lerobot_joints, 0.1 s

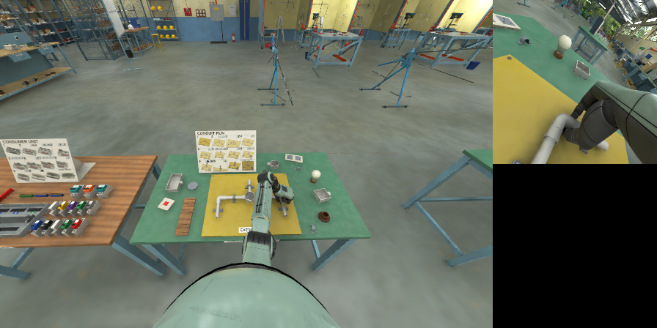R joints 10 29 62 -36 -83 81, 667 -221 23, 1 0 -100, 3 -100 0, 11, tips 20 34 148, 21 74 150, 8 54 76, -13 51 68. Torso joints 780. Base. Head 0 45. Camera 111 0 891, 71 0 -71, 0 -100 0
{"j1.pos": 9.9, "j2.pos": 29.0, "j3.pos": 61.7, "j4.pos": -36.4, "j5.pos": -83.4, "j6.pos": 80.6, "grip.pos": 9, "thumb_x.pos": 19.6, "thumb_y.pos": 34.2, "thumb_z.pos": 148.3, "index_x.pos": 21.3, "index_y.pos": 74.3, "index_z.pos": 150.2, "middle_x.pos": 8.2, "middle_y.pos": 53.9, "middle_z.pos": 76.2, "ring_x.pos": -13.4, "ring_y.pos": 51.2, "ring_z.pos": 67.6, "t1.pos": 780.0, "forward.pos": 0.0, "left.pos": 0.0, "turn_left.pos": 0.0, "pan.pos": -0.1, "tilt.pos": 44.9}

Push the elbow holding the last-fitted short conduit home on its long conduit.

{"j1.pos": 10.0, "j2.pos": 29.1, "j3.pos": 61.6, "j4.pos": -36.3, "j5.pos": -83.5, "j6.pos": 80.5, "grip.pos": 0, "thumb_x.pos": 20.1, "thumb_y.pos": 36.7, "thumb_z.pos": 147.8, "index_x.pos": 21.8, "index_y.pos": 72.3, "index_z.pos": 149.7, "middle_x.pos": 8.1, "middle_y.pos": 53.2, "middle_z.pos": 76.6, "ring_x.pos": -13.3, "ring_y.pos": 50.6, "ring_z.pos": 67.9, "t1.pos": 780.0, "forward.pos": -0.3, "left.pos": 0.0, "turn_left.pos": 0.0, "pan.pos": 0.0, "tilt.pos": 44.9}
